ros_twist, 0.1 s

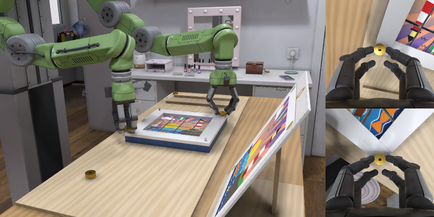R 392 -154 59, 0 0 -100, 68 -73 0, 22, tips 18 -18 147, 18 20 147, -18 12 144, -18 -12 144. L 642 116 59, 0 0 -100, -95 -31 0, 24, tips 18 20 147, 18 -20 147, -18 -17 146, -18 18 146. Base. Camera 851 -983 400, -35 89 -29, 93 36 -3

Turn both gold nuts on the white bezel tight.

right_twist: {linear: {x: 0.003, y: -0.004, z: -0.001}, angular: {x: 0.00, y: 0.00, z: 0.00}}
right_gripper: {position: 0.004}
right_thumb: {thumb_x: 0.000, thumb_y: 0.029, thumb_z: -0.017}
right_index: {index_x: 0.000, index_y: -0.046, index_z: -0.031}
right_middle: {middle_x: 0.000, middle_y: -0.036, middle_z: -0.025}
right_ring: {ring_x: 0.000, ring_y: 0.036, ring_z: -0.025}
left_twist: {linear: {x: 0.000, y: 0.000, z: 0.000}, angular: {x: 0.00, y: 0.00, z: 0.00}}
left_gripper: {position: 0.022}
left_thumb: {thumb_x: 0.000, thumb_y: -0.025, thumb_z: -0.009}
left_index: {index_x: 0.000, index_y: 0.032, index_z: -0.010}
left_middle: {middle_x: 0.000, middle_y: 0.019, middle_z: -0.010}
left_ring: {ring_x: 0.000, ring_y: -0.015, ring_z: -0.010}
cmd_vel: {linear: {x: 0.000, y: 0.000}, angular: {z: 0.00}}
